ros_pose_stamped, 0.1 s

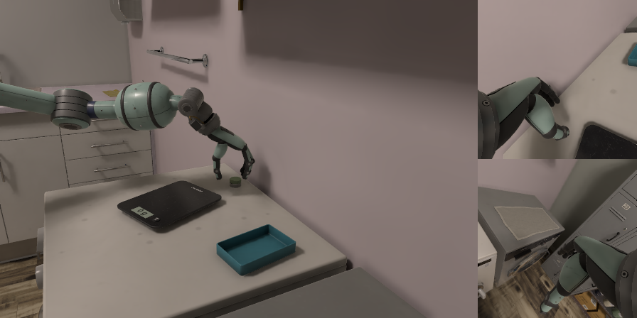R 509 21 275, 0 0 -100, 100 0 0, 96, tips 15 -12 123, 21 106 124, 4 106 125, -13 107 122. L 457 794 63, -2 0 -100, -62 -78 1, 54, tips 15 -13 124, 21 -81 126, 4 -82 125, -12 -82 122. Camera 1041 118 429, -60 72 -34, 77 64 1
right_pose: {position: {x: 0.5089, y: 0.0213, z: 0.2750}, orientation: {x: 0.707, y: 0.707, z: 0.000, w: 0.000}}
right_gripper: {position: 0.0960}
right_thumb: {thumb_x: 0.0149, thumb_y: -0.0120, thumb_z: 0.1231}
right_index: {index_x: 0.0211, index_y: 0.1056, index_z: 0.1242}
right_middle: {middle_x: 0.0039, middle_y: 0.1063, middle_z: 0.1253}
right_ring: {ring_x: -0.0126, ring_y: 0.1067, ring_z: 0.1216}
left_pose: {position: {x: 0.4566, y: 0.7943, z: 0.0630}, orientation: {x: 0.944, y: -0.329, z: -0.008, w: 0.003}}
left_gripper: {position: 0.0536}
left_thumb: {thumb_x: 0.0152, thumb_y: -0.0128, thumb_z: 0.1243}
left_index: {index_x: 0.0209, index_y: -0.0810, index_z: 0.1255}
left_middle: {middle_x: 0.0041, middle_y: -0.0818, middle_z: 0.1253}
left_ring: {ring_x: -0.0124, ring_y: -0.0819, ring_z: 0.1216}

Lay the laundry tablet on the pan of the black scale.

right_pose: {position: {x: 0.5081, y: 0.0216, z: 0.2750}, orientation: {x: 0.707, y: 0.707, z: 0.000, w: 0.001}}
left_pose: {position: {x: 0.4566, y: 0.7942, z: 0.0633}, orientation: {x: 0.944, y: -0.330, z: -0.006, w: 0.002}}
left_gripper: {position: 0.0539}
left_thumb: {thumb_x: 0.0153, thumb_y: -0.0126, thumb_z: 0.1243}
left_index: {index_x: 0.0209, index_y: -0.0811, index_z: 0.1255}
left_middle: {middle_x: 0.0041, middle_y: -0.0820, middle_z: 0.1253}
left_ring: {ring_x: -0.0124, ring_y: -0.0822, ring_z: 0.1216}
